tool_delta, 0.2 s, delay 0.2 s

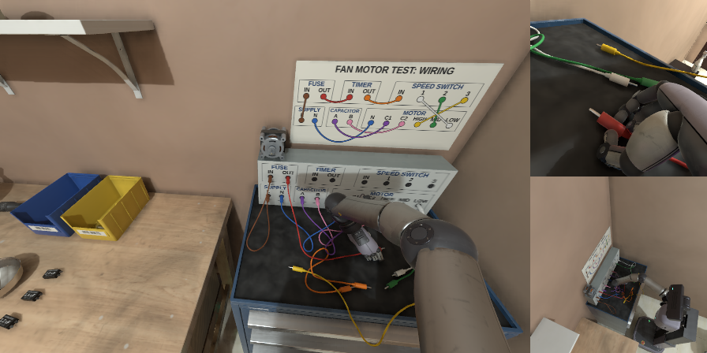R 340 571 349, 55 83 11, 21 0 -98, 4, tips 15 27 90, 16 49 92, 6 37 62, -8 34 55. Base. Head 6 38. Camera 1529, 0 61 79, 100 0 0

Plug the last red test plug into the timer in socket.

R502500497500500500496t500511496i501490494m500500496r500500497 B500500500 E500500
